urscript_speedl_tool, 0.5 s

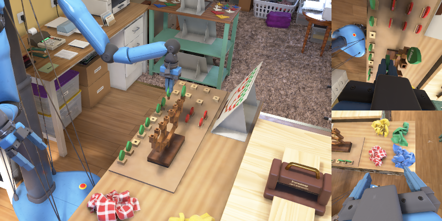R -427 860 901, 62 78 -9, -14 0 -99, 94. L 44 944 1487, -3 100 -8, 92 0 -39, 9. Base. Camera 1204, 2 59 81, 100 -3 0

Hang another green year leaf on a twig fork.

speedl(in_tool([0.000, 0.000, 0.000, 0.00, 0.00, 0.00]), a=5) # right
rq_move(0) # right
speedl(in_tool([-0.026, 0.090, -0.068, 0.00, -0.07, 0.00]), a=5) # left
rq_move(255) # left
set_base([0.000, 0.000, 0.000])
